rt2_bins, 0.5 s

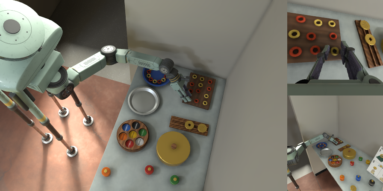R 863 312 41, 68 -16 -71, 1 -97 23, 33. Base. Camera 883 -435 1473, -17 41 -90, 92 39 1

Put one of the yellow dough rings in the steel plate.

0 127 127 131 129 129 128 202 128 128 128
